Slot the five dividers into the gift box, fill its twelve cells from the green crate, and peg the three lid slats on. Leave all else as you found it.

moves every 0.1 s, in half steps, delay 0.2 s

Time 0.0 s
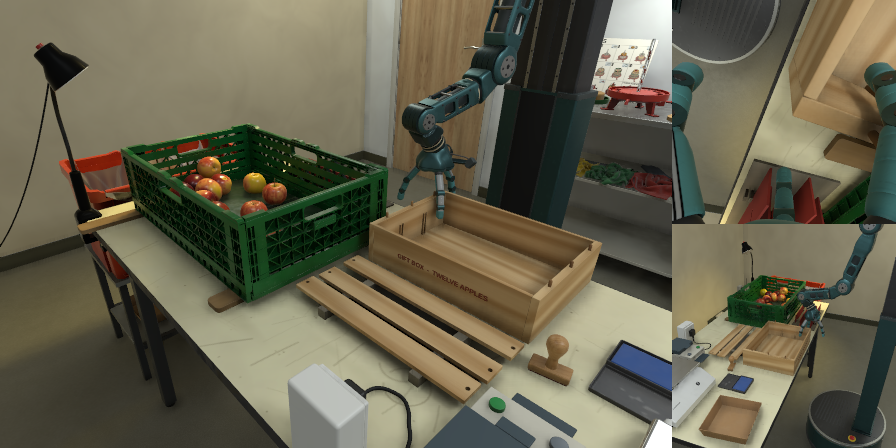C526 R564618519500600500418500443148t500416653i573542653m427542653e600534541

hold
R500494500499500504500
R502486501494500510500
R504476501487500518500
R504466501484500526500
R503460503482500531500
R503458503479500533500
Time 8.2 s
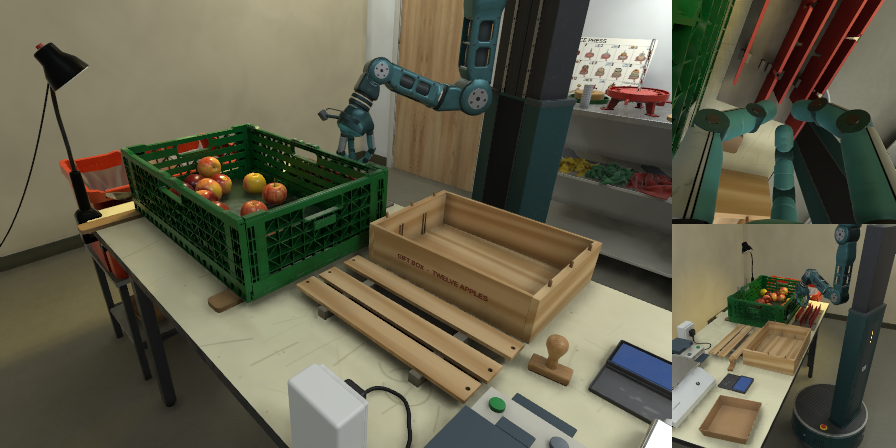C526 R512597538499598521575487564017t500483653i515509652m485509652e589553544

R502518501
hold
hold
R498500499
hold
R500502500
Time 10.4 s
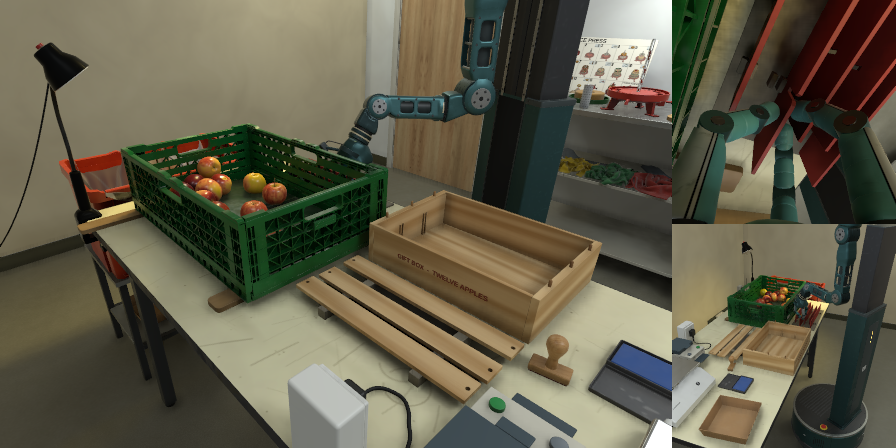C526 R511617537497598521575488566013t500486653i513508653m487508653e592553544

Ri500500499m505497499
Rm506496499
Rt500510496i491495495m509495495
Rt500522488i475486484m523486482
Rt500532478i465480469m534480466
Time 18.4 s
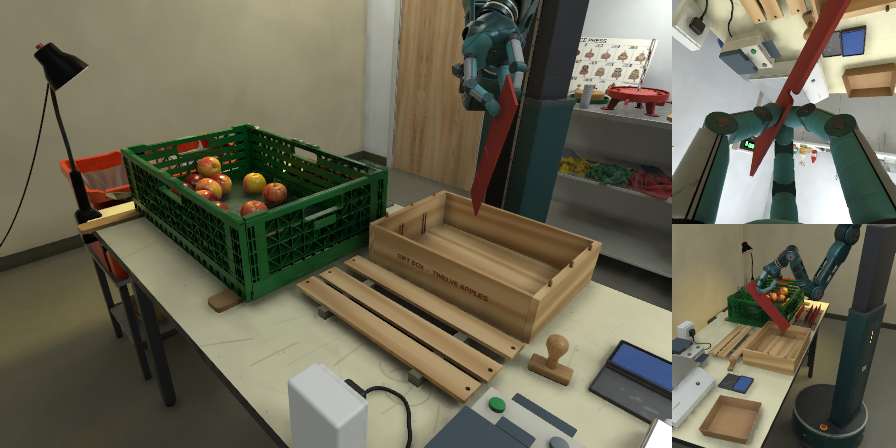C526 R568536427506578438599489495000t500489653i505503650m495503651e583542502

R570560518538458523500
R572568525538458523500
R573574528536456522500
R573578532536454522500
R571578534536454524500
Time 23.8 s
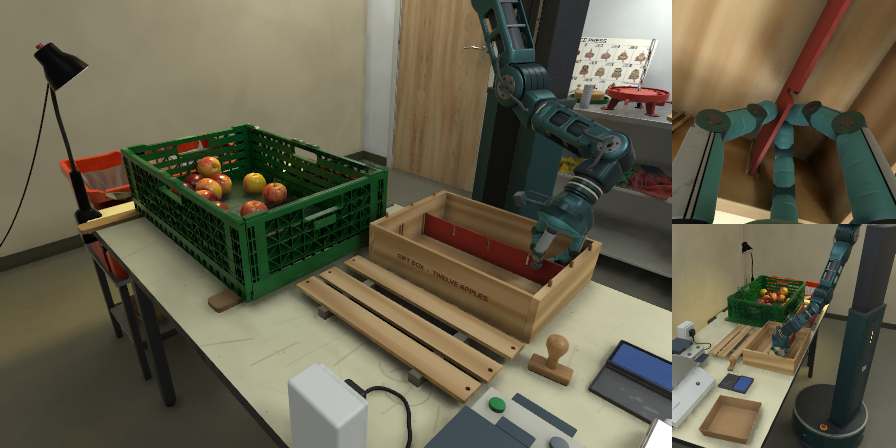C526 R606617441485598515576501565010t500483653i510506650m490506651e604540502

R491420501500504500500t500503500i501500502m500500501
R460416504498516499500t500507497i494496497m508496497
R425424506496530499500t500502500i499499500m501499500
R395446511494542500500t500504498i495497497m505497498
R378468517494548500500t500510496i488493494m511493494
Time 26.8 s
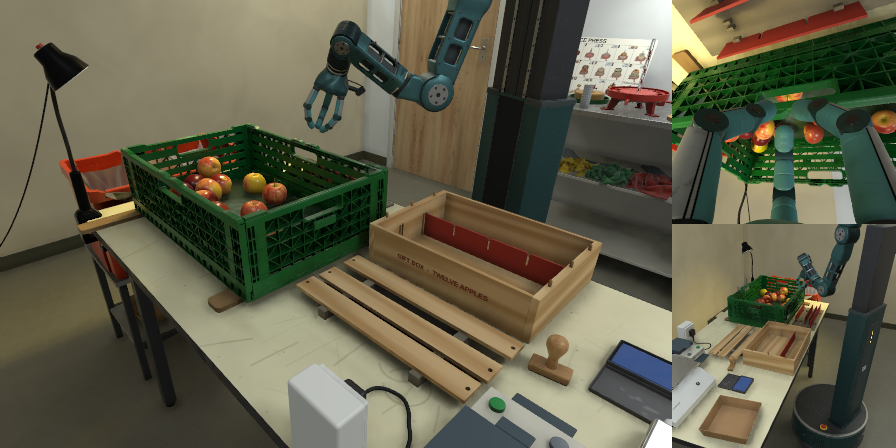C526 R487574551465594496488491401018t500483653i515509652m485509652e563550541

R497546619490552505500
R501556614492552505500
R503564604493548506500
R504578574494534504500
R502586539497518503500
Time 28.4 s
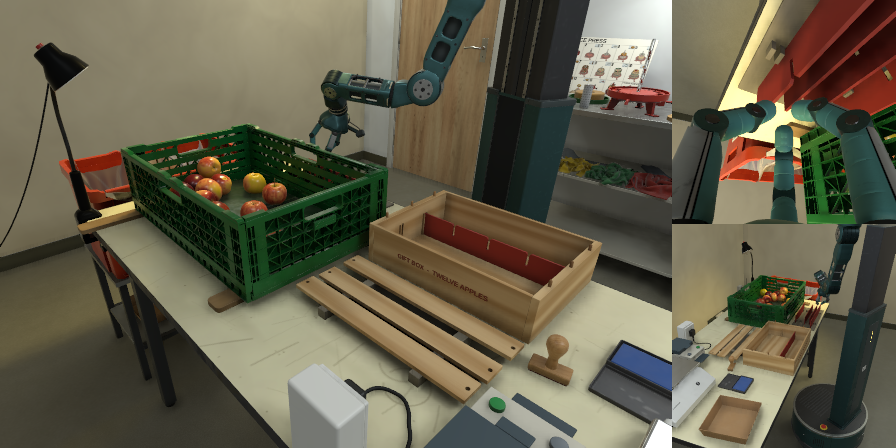C526 R487608592460591508433477429018t500483653i515509652m485509652e560549553

R502524501
R503520503
R505516504
R503508503
hold
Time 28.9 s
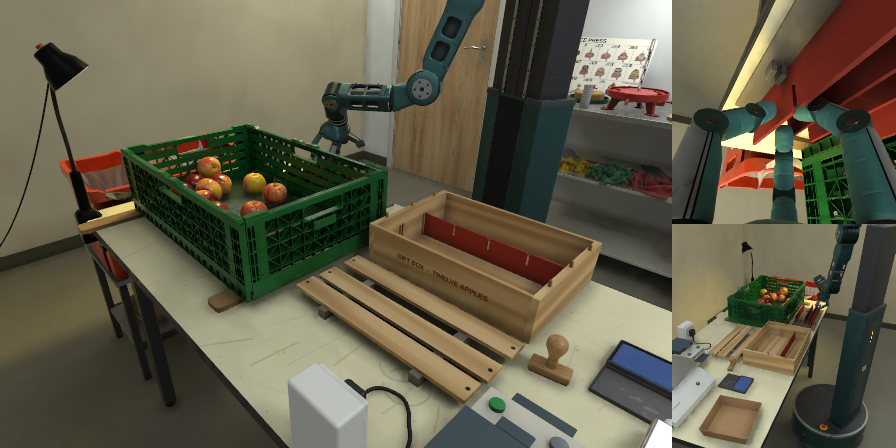C526 R488616593460591508433477429018t500483653i515509652m485509652e560549553

R500500500
Rt500505500i496497500m504498500
hold
Rt500505500i495497500m504498500
Rt500505500i495497500m504498500
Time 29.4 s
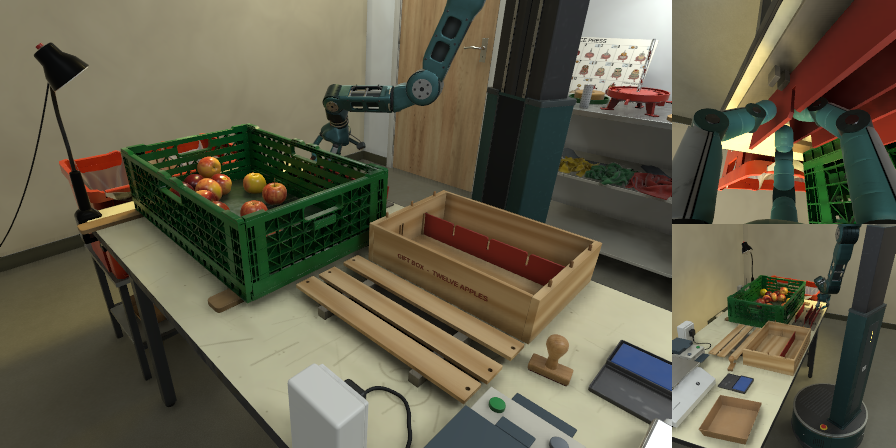C526 R488617593460591508433477429016t500484653i514508653m486508652e560549553

Rt500501500i495497500m504498500
Ri494497499m505497500
Rt500504498i497498498m502499499
Rt500517492i483490489m515491490
Rt500528483i471483475m527484477
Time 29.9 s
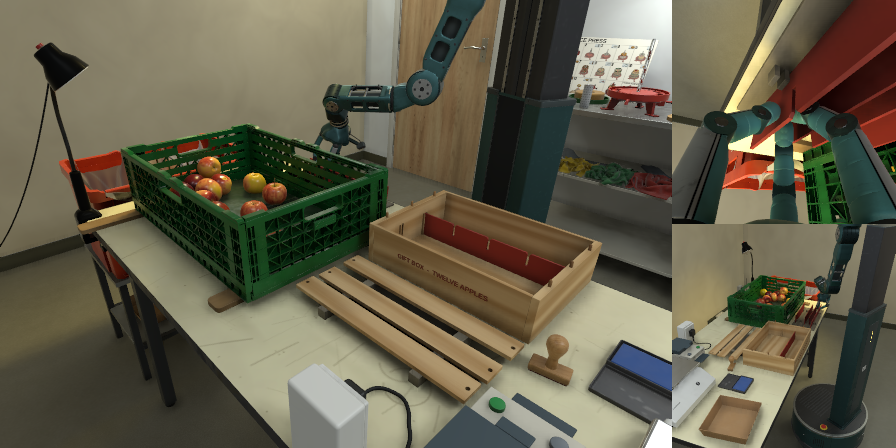C526 R488617593460591508433477429006t500487654i509505654m491505653e560549553

Rt500535475i464479463m534480466
R500492500i465479465m531481469
R500478500i466480466m532481467
R501462498t500533476i466480466
R499446497i465480464
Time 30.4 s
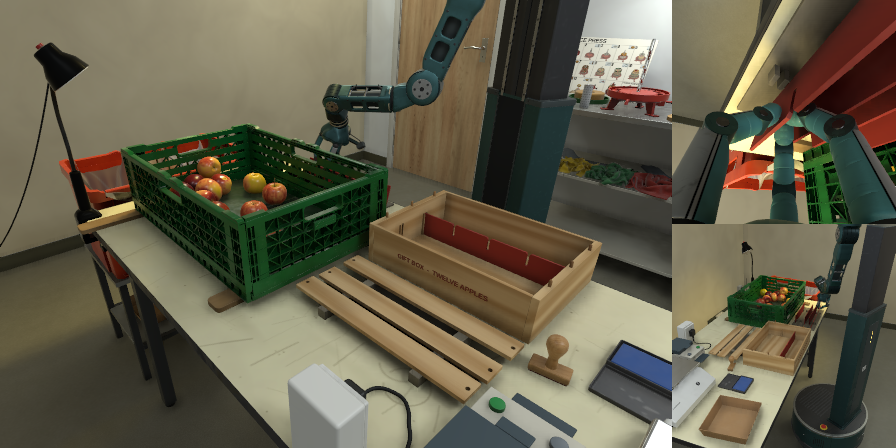C526 R488617593460591508433477429000t500489653i506503651m495503650e560549553

R498434499
R500424500
R500430500
R500450500
R499470502
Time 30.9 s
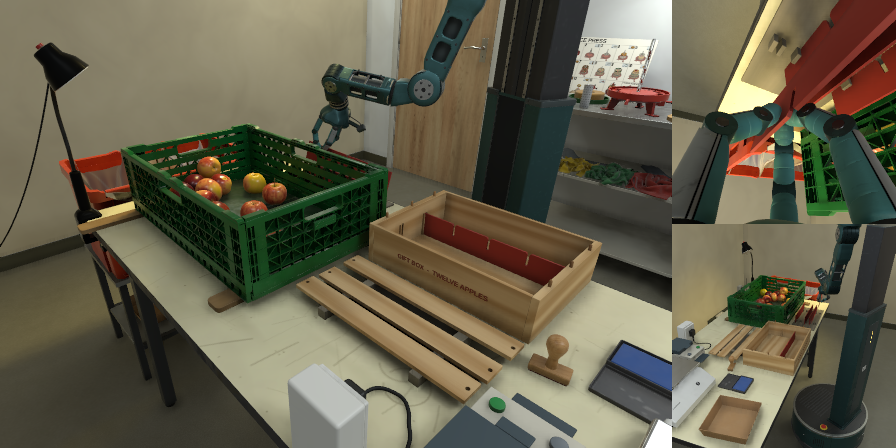C526 R488601593460591508433477429000t500489653i506503651m495503650e561549553

hold
hold
hold
hold
R496486488502494501500
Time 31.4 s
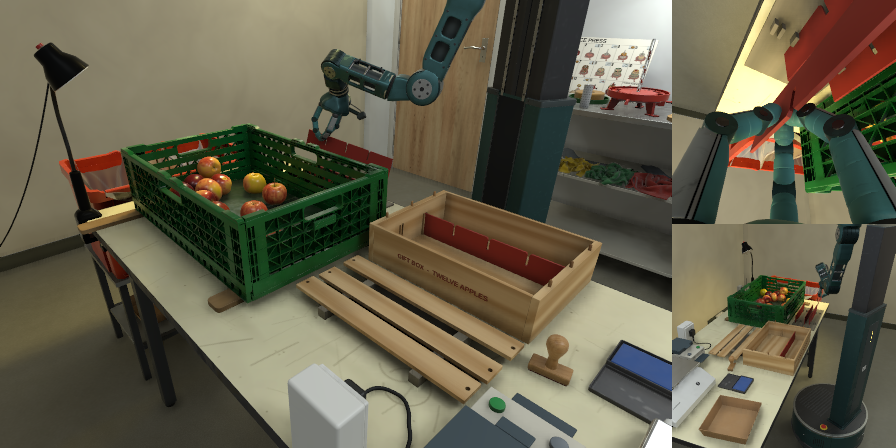C526 R488594593460591508433477429000t500489653i506503651m495503650e560549553

R493470474501488503500
R487452454502482505500
R483436438504474506500
R481424422504468506500
R479418410505464508500
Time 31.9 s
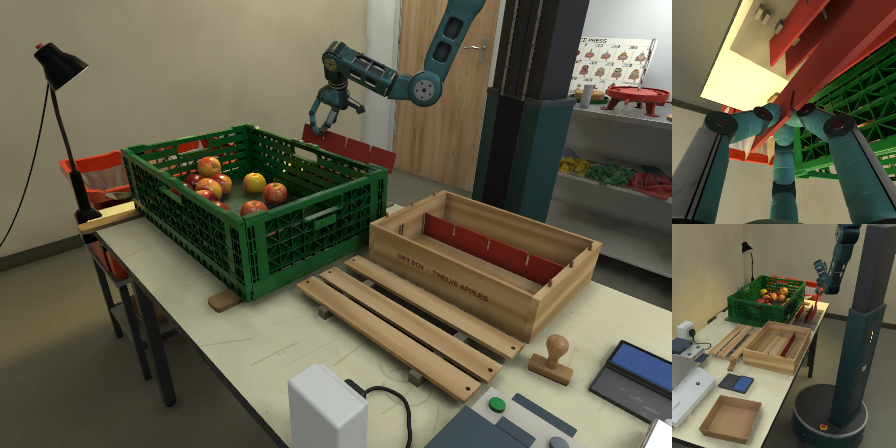C526 R485585586457590505442477422000t500489653i506503651m495503650e561549552

R480424400505460508500
R483434393504454506500
R483446387505452504500
R486458381506450502500
R491468379504450500500
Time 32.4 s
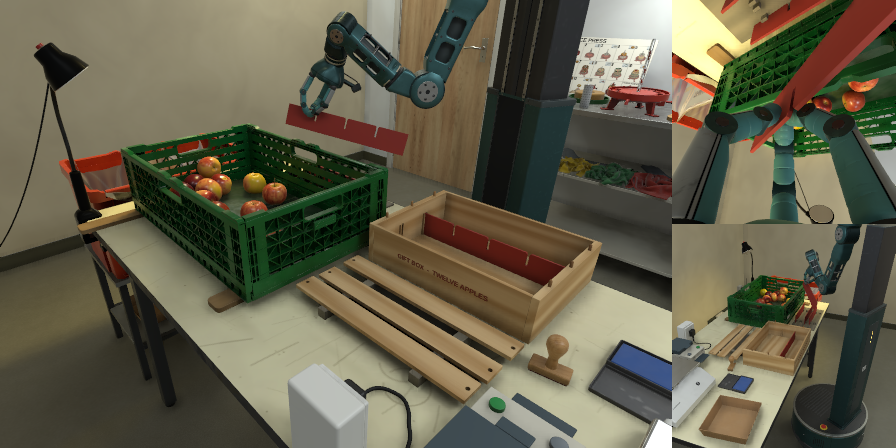C526 R480565559451587493477479405000t500489653i506503651m495503650e559549545

R494476376503448497500
R501488374505448493500
R510494373505450491500
R518498374505452491500
R526502375504454491500
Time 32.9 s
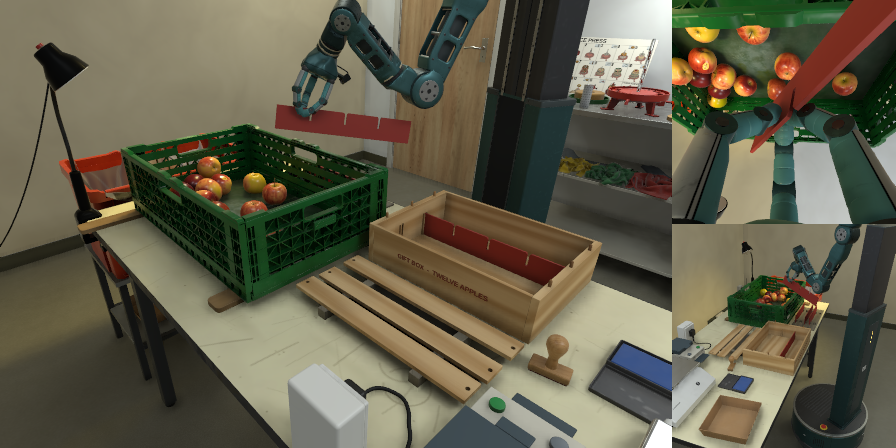C526 R478559527460589477519484403000t500489653i506503651m495503650e554547536

R536504379504454491500
R544504380504456491500
R551504383504458491500
R560504388505458493500
R571506394504456495500
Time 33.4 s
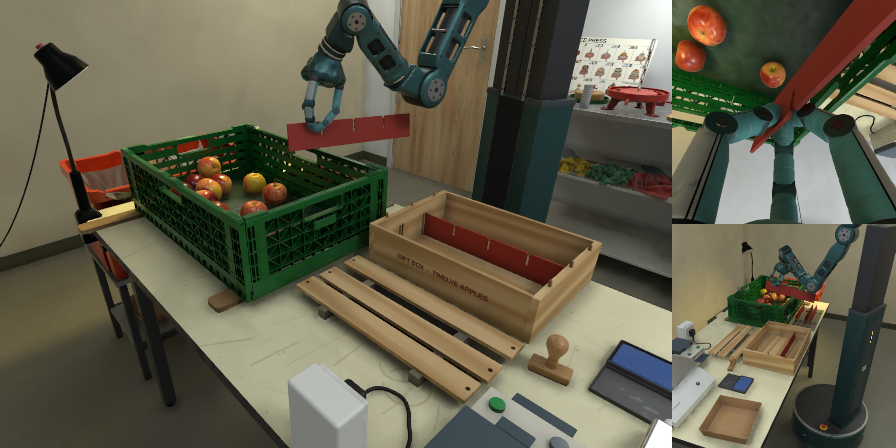C526 R489560489482593468561486422000t500489653i506503651m495503650e553544524

R578506402504456495500
R588506410503456497500
R593506414503456499500
R599510420502456501500
R603514426499456502500
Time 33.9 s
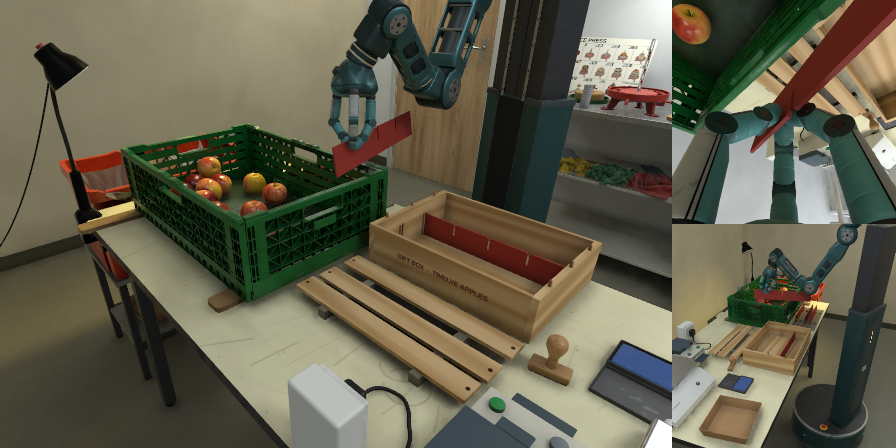C526 R510562461499595469587486453000t500489653i506503651m495503650e559543513

R606518431499456502500
R608520436499454504500
R610522442496454505500
R613526445495454507500
R612530449495454507500
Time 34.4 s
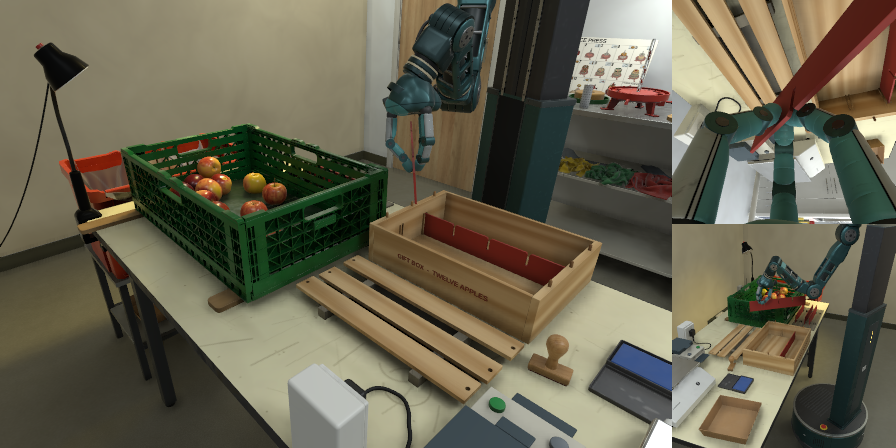C526 R537566443508595471599489489000t500489653i505503651m495503650e571544509

R613532451495454509500
R614536454495454509500
R610542459495454509500
R589554468497462507500
R564564478498474506500
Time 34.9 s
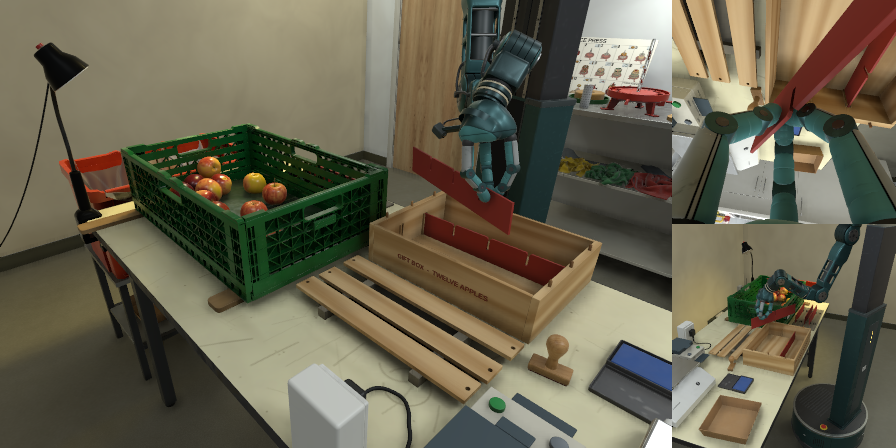C526 R571575427513595472593498538000t500489653i505503651m495503650e583546510

R535558488499486502500
R510544495498494499500
R500524500
hold
hold
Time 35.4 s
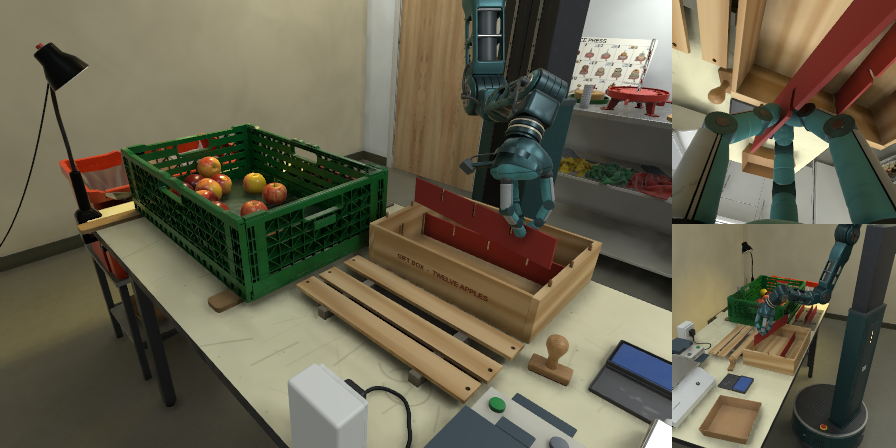C526 R584590423515595474584502554000t500489653i505503651m495503650e587547512

hold
R498510499501500503500
R498522499
R500526500502502501500
R499528502
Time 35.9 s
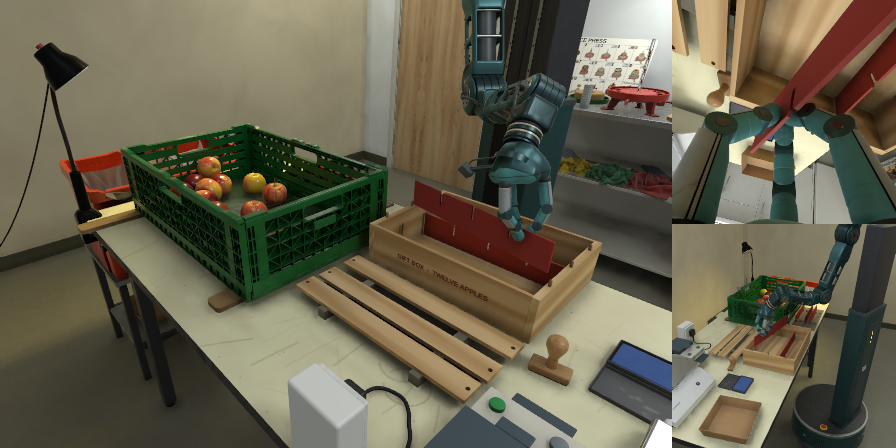C526 R584592423514596474584503554000t500489653i505503651m495503650e587547513

R502528501500498500500
R505526504500492500500
R511516511500484500500
R518508515500476500500
R518504515500476500500
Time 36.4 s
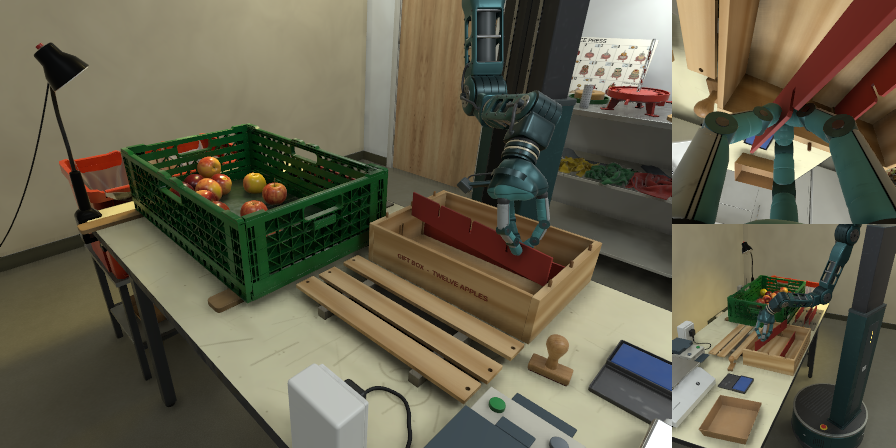C526 R585599424515596475582502557000t500489653i505503651m495503650e587548514

R513504511500482500500
R506506507500490500500
R503510503500494500500
R502518501
R500524500
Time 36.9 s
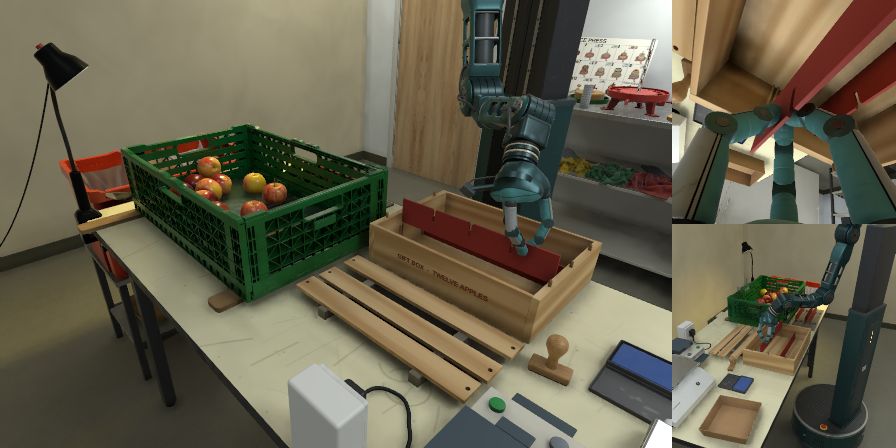C526 R588601427519596477572502569000t500489653i505503651m495503650e587549518

R500516500
hold
hold
R500516500
R500534500
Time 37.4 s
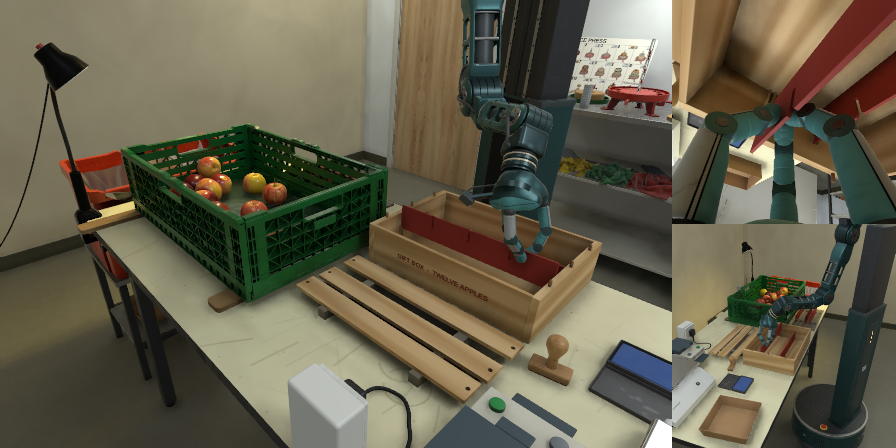C526 R588604427519596478572502570000t500489653i505503651m495503650e587549518

R500548500
R498552499
R500544500
R500530500
R500514500
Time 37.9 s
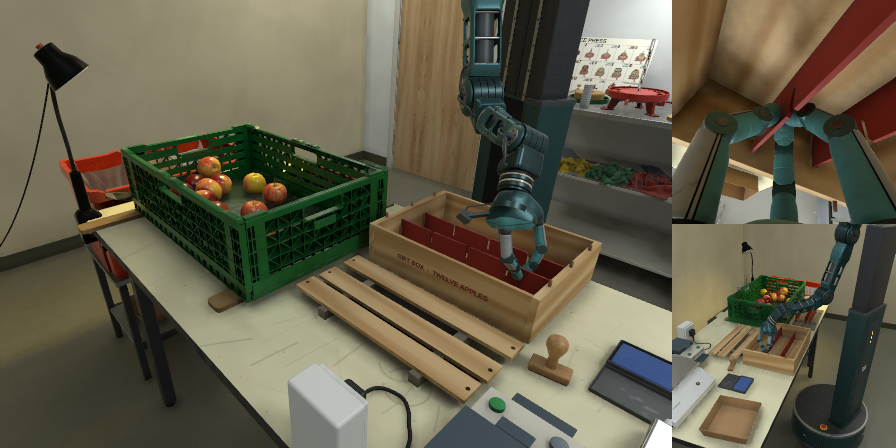C526 R588615427519596478571502570000t500489653i505503651m495503650e587549517

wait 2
Rt500518490i480488485m518489486
Rt500501500i499500500m501500500
Rt500499500i501500500m499500500
Rt500499500i501501500m499501500
Rt500499499i501501499m499501499
Rt500499499i501501499m498501499
Rt500499499
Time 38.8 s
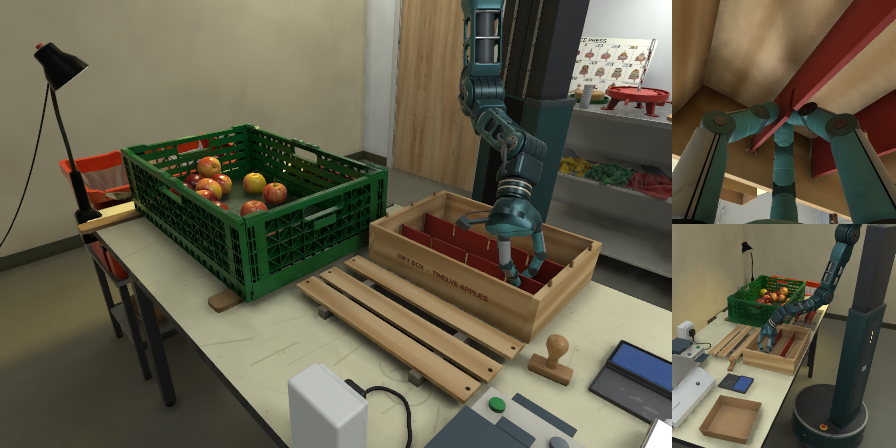C526 R588618427519596478572502570004t500486654i508504652m493504651e587549516

Rt500499499
R498492499t500495500i507504500m495503501
R498476499t500495500i510506500m492504502
R498452499i511506500m493504502
R498426499i505503501m495503501
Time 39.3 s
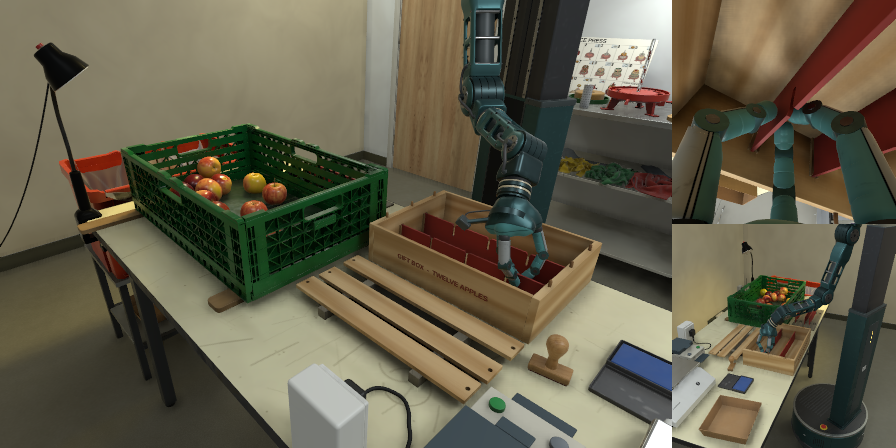C526 R588617427519596478572502570013t500482652i512507651m489506650e587549516

R480410503501510498500i501500501
R447408510504526495500
R416422517507538492500
R393442523505548491500
R380456529505554491500
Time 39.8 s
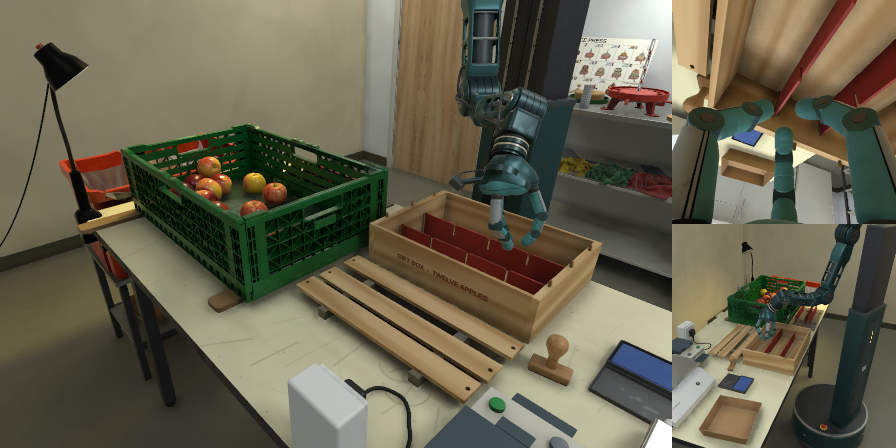C526 R580595428518595476580500560024t500480652i518511652m483510652e586549518

R377462536507554492500
R379462542507552492500
R381462547507552492500
R384462552507552494500
R386464557507552494500
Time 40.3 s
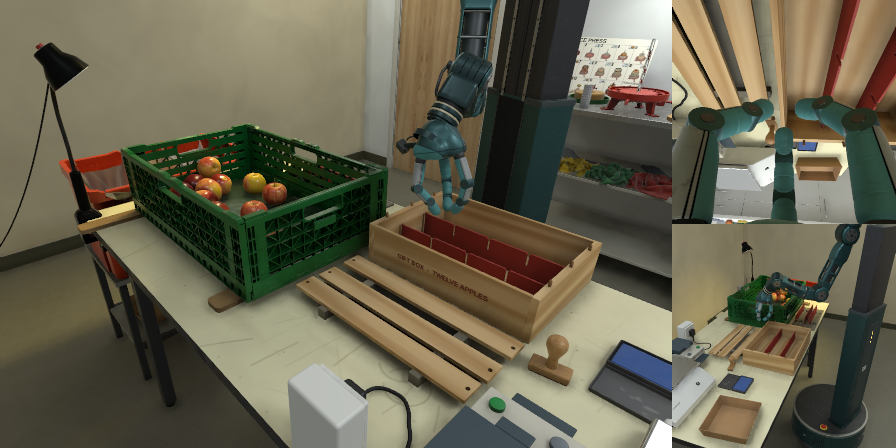C526 R548583438514595473598490515024t500480652i518510652m483510652e578548516

R390464563505552493500
R393464568504552495500
R396468576506550496500
R400474582506550496500
R406482588504550495500
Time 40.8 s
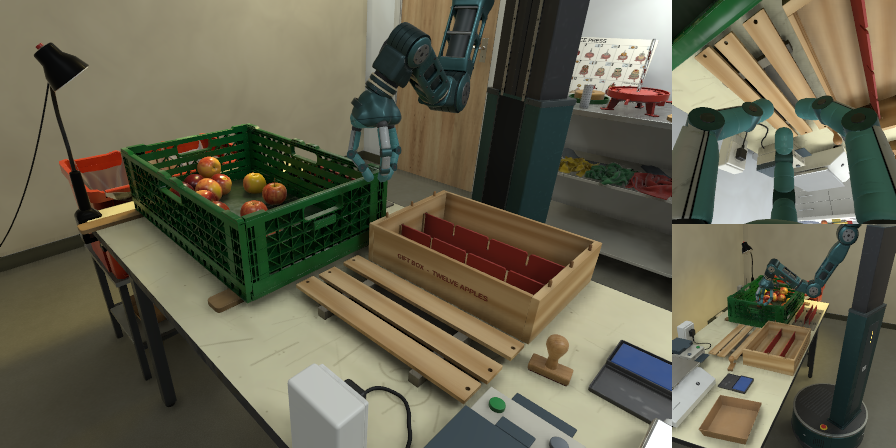C526 R518573455507596472593483466024t500480652i518510652m483510652e566545514

R412488597504550495500
R418494601503548497500
R425498606503546499500
R432502611502544501500
R439502614501544503500
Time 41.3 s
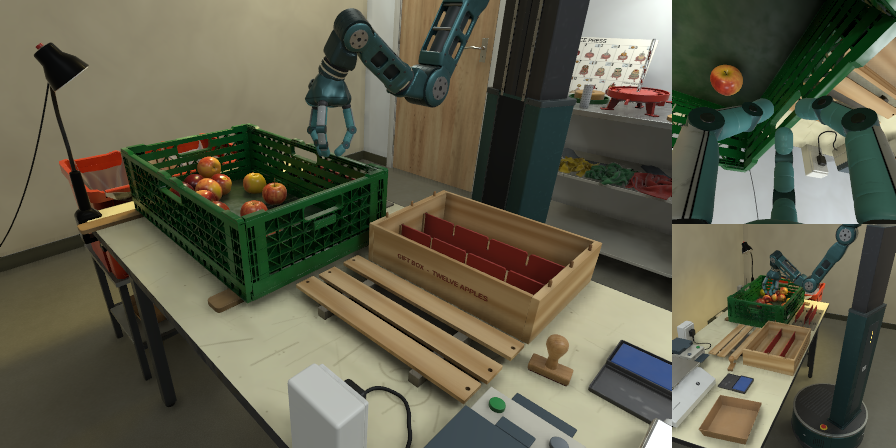C526 R493569481498596473566481428024t500480652i518510652m483510652e553542518

R447502617500542504500
R454500621502542505500
R463500625502542507500
R471498626502542507500
R477500626500544506500
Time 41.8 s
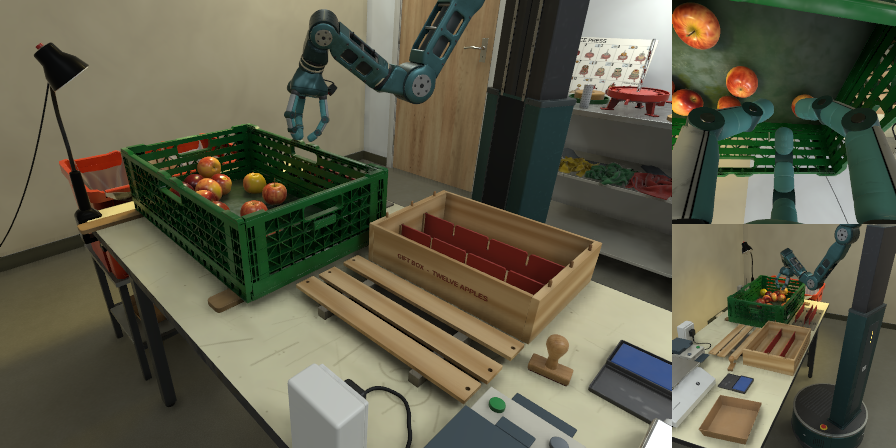C526 R478570514485596476532482407024t500480652i518510652m483510652e547543529

R486504627500546506500
R492512628502548507500
R496522627502552507500
R498534613497554503500
R491548591494558500500
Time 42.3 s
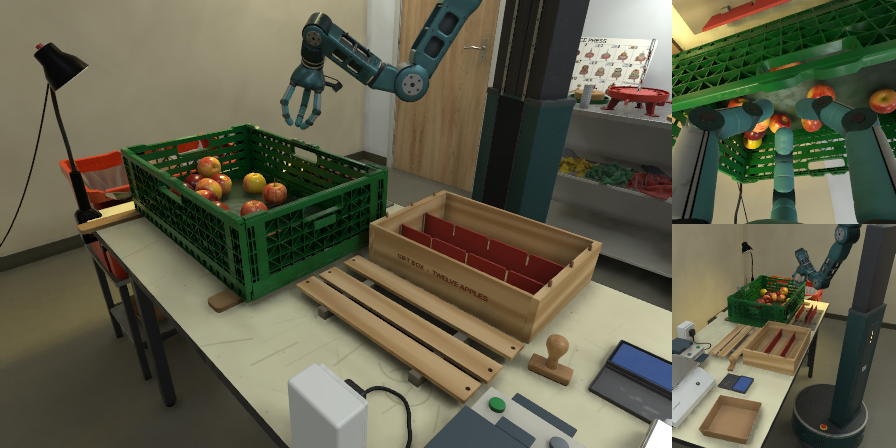C526 R473571547472595484495482402024t500480652i518510652m483510652e547544542

R481560561491560495500
R472570528488560491500
R474580507488550491500
R483592500494532493500
R493584497497516497500
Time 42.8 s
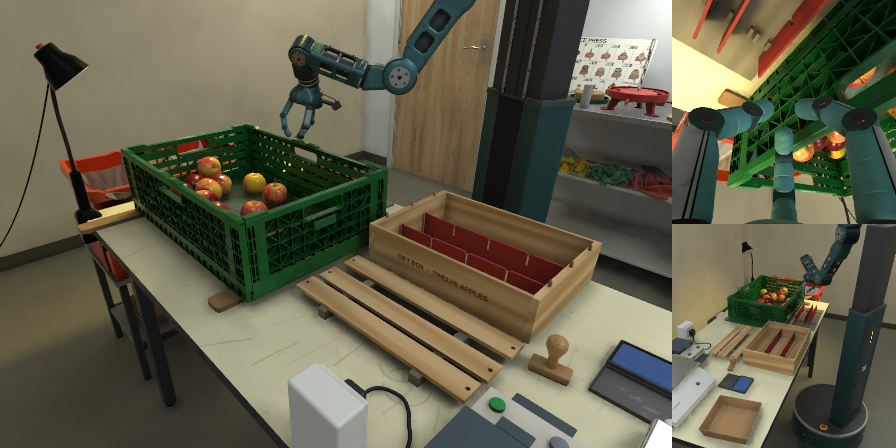C526 R469588568469595495440476424024t500480652i518510652m483510652e542541549

R499560497
R501534498
R500514500
hold
hold
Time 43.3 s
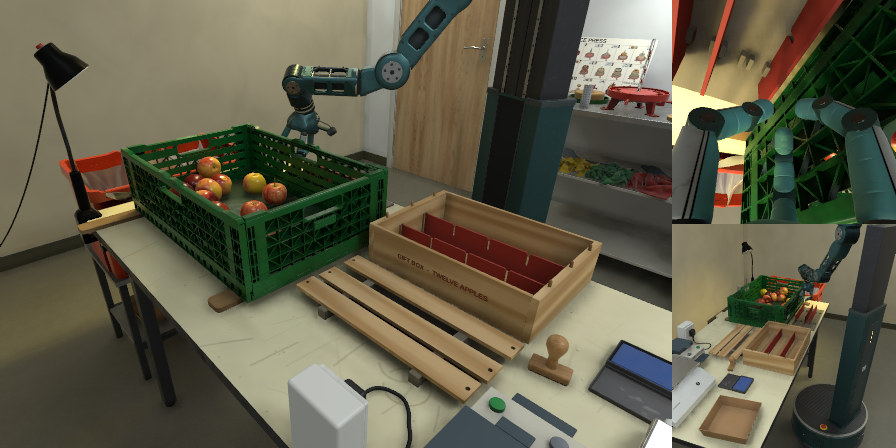C526 R467605568471596496432476431024t500480652i518510652m483510652e537537550

R502514501
R502530501
R501540503
R499544502
R500540500
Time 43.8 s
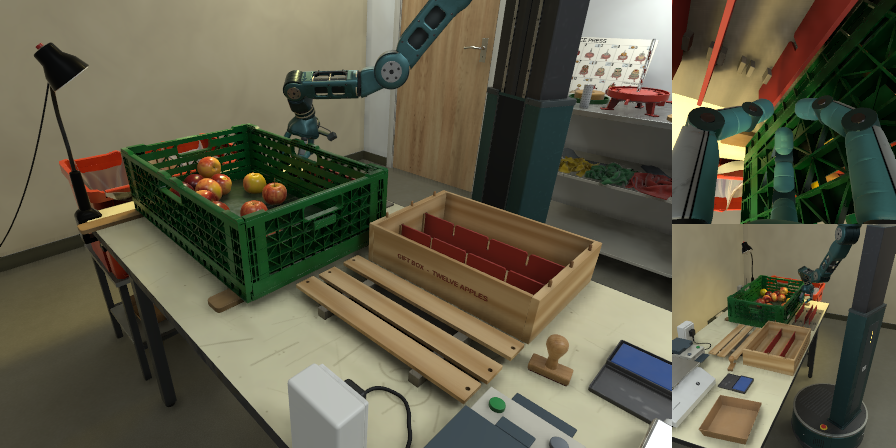C526 R467609568471595496432476431024t500480652i518510652m483510652e536537550

R500530500
R500516500
hold
hold
Rt500503500i498499500m501499500
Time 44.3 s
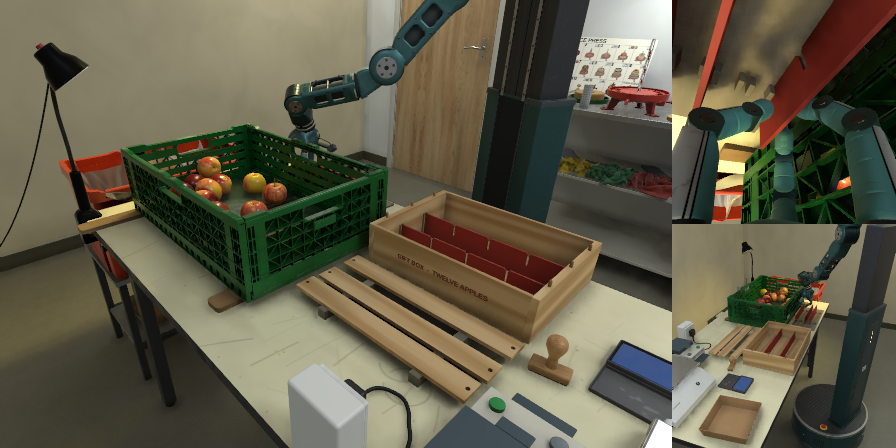C526 R467617568471595496432476431024t500480652i518510652m483510652e533535551

Rt500505500i496498500m503498500
hold
Rt500505500i496498500m503498500
Rt500505500i496498500m503498500
Rt500505500i496498500m503498500
Rt500505500i496498500m504498500
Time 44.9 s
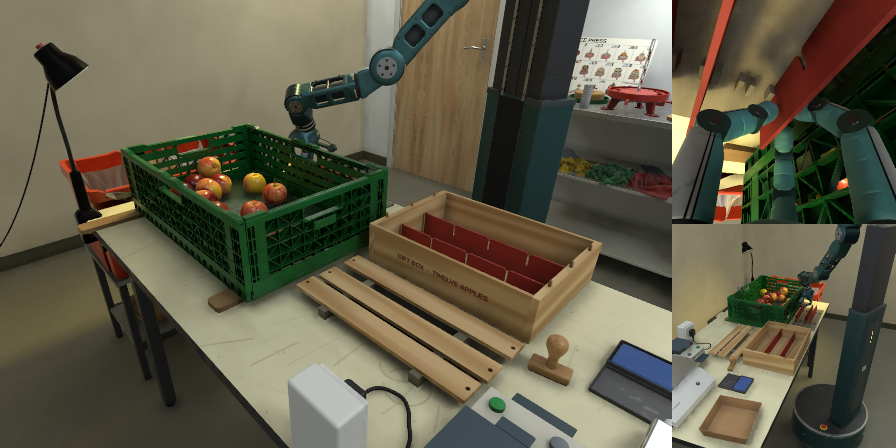C526 R467617568471595496432476431015t500485652i514508652m486508652e533535551

Rt500499500i495497500m504498500
Rt500499499m504497500
Ri494497499m505497500
Ri494496499m505497499
Rm505497499
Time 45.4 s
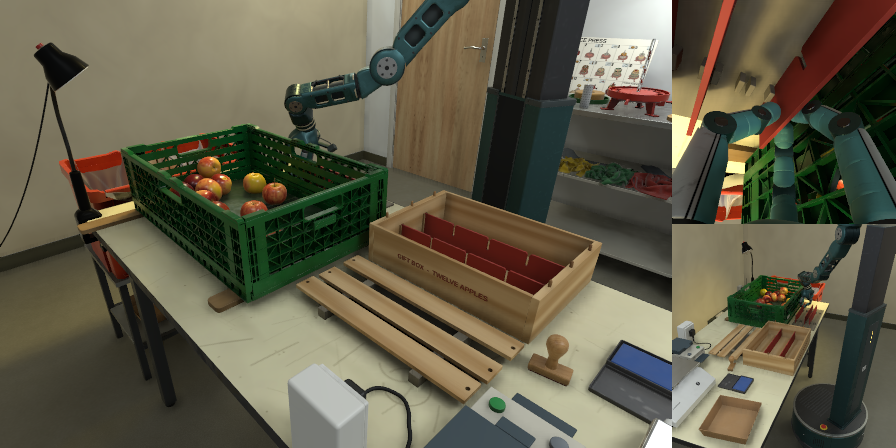C526 R467617568471595496432476431008t500487653i510506653m490506653e533535551

Rt500513494i485491490m514492491
Rt500525485i472484475m528484476
R500498500t500532477i464479461m536479462
R498486499m535480464
R498470499t500530479i465480463
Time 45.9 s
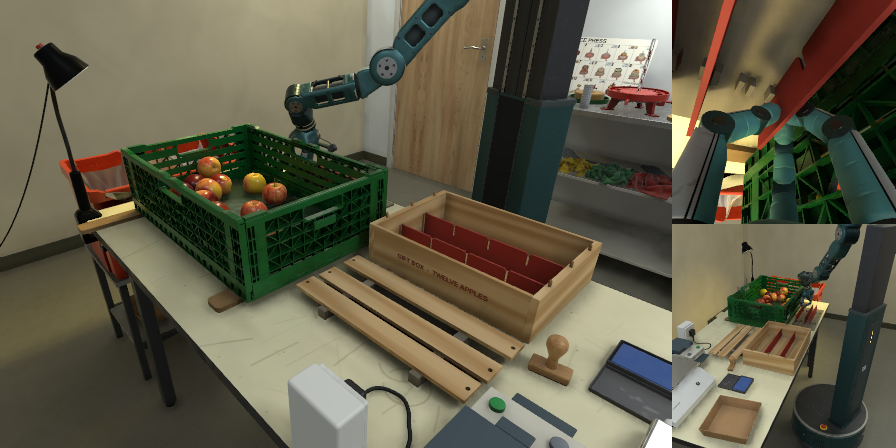C526 R467617568471596496432476431000t500488652i506503652m494503652e533535551

R499454497500500500500
R499440497
R500428500t500530479
R500424500
R500440500
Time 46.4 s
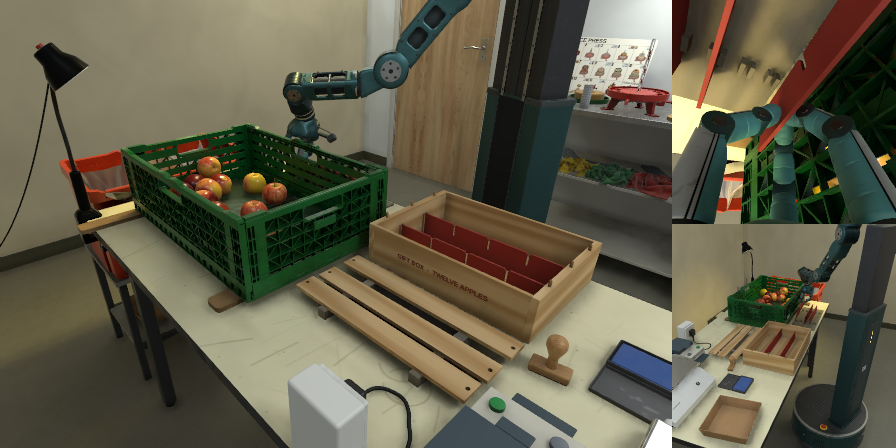C526 R467607568471596496432476431000t500489651i505503652m495503651e536537550

R500460500
R500480500
hold
hold
R505488504496500505500
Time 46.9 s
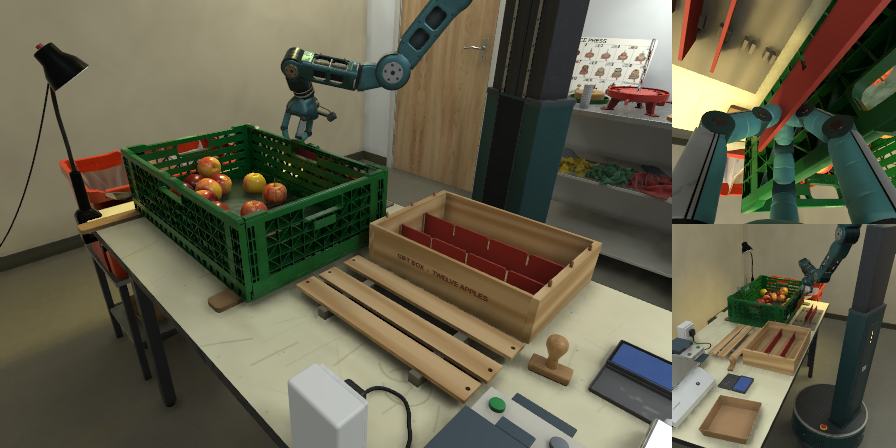C526 R467593568471595496432476431000t500489651i505503652m495503651e537538550

R509474510489498513500
R518458515480496524500
R525440518474496533500
R537420516471496542500
R541408509471498549500
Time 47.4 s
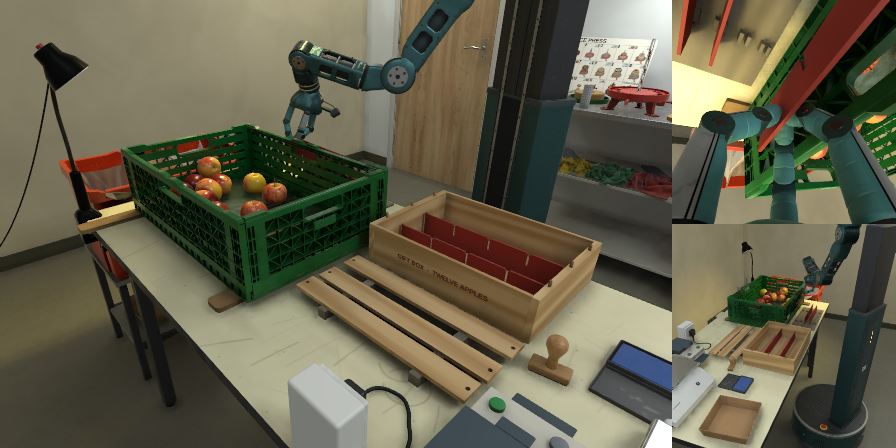C526 R469588570461591488436464433000t500489651i505503652m495503651e543541552

R541400492472504549500
R539400470475514548500
R528420449477524538500
R516446431477532526500
R504470422480538514500
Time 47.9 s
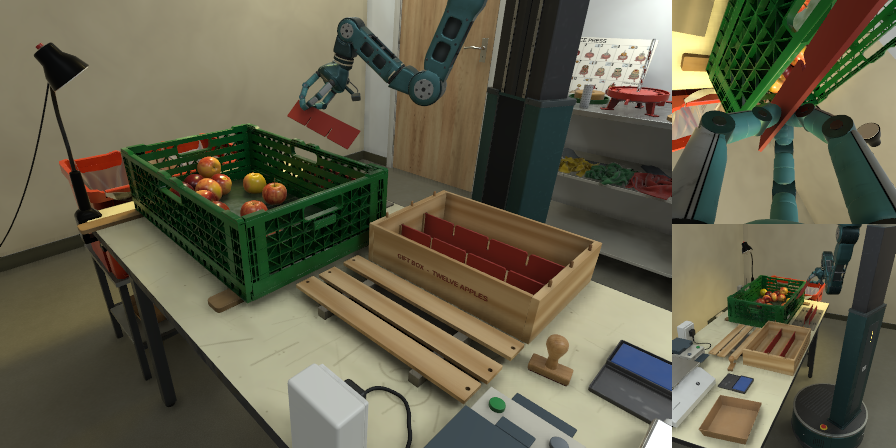C526 R478562569426561471459425448000t500489651i505503652m495503651e564550554

R500488421480540507500
R501500419481540504500
R505506419480538501500
R513508417478538500500
R518510415476538501500
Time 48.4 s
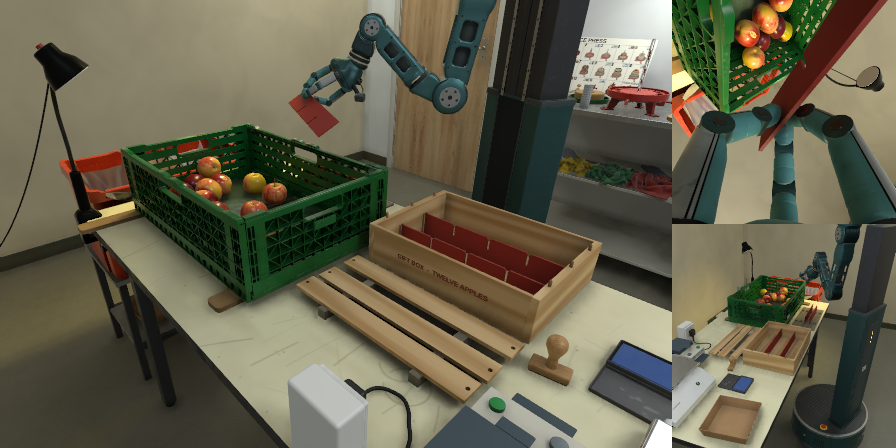C526 R480554551412546489458413475000t500489651i505503652m495503651e575552545

R525512411472538500500
R531514407465536495500
R542514402458532492500
R551510402452530490500
R563504402450528485500
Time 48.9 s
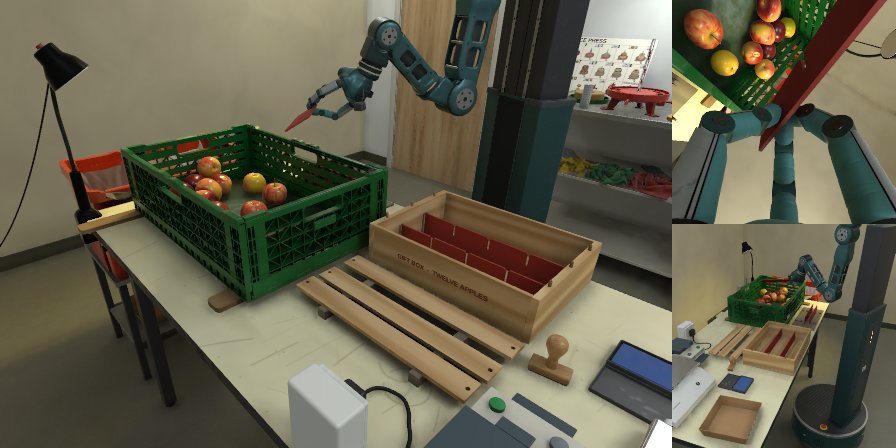C526 R486557525413547513455412516000t500489651i505503652m495503651e578553540

R573498404448526480500
R583492412447522476500
R589490418449518472500
R597494430457514466500
R604502441465512463500
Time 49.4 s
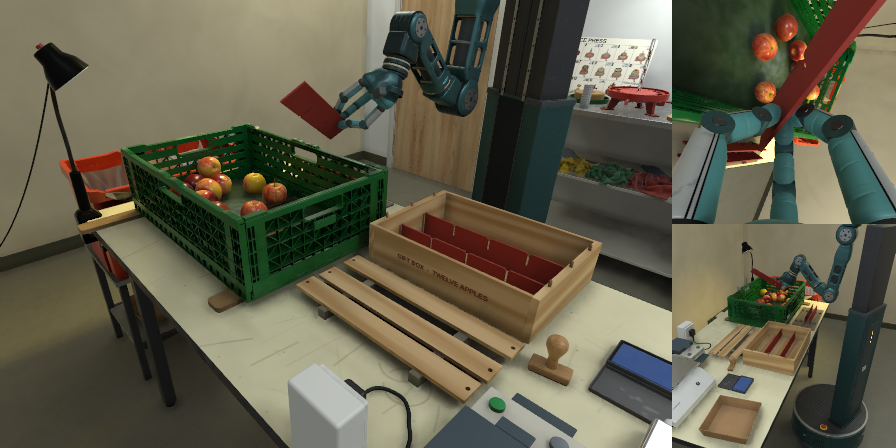C526 R505558498425565509454438564000t500489651i505503652m495503651e578552537

R608512453473510458500
R612522466483508455500
R612532476494508455500
R612538487500508455500
R611544495506506457500
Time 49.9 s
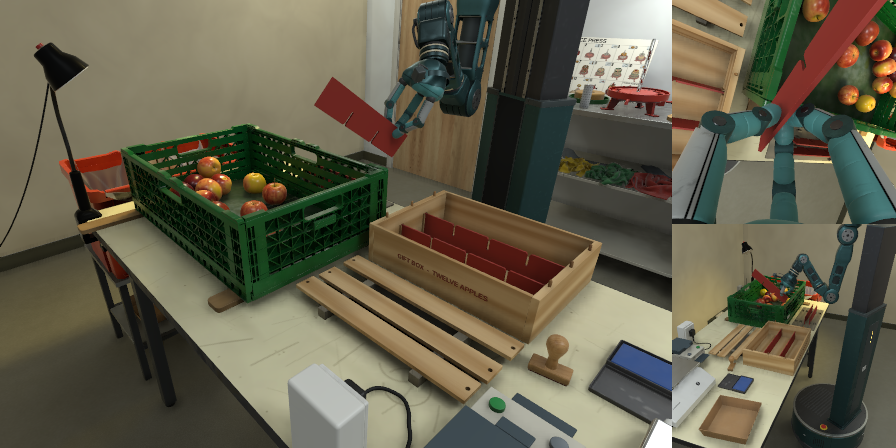C526 R534560482453588495449477583000t500489651i505503652m495503651e581553536

R611546500510506457500
R609550505516508459500
R603554510519508462500
R583564508516508470500
R557570507510506478500
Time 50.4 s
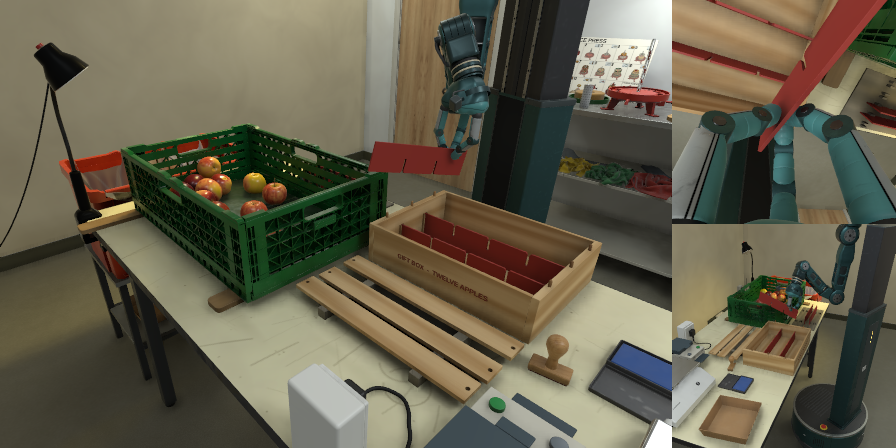C526 R563572481487599503449490585000t500489651i505503652m495503651e585553541

R530560505505502487500
R510542502
R502522501499502497500
R500506500
hold
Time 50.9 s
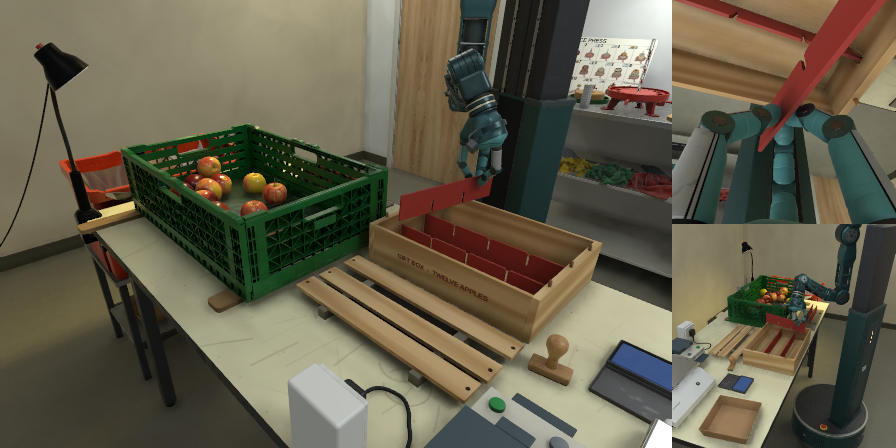C526 R581589483508599515451491587000t500489651i505503652m495503651e587553548

hold
R500510500496500500500
R497520501492502499500
R499526502
R500530500496500499500
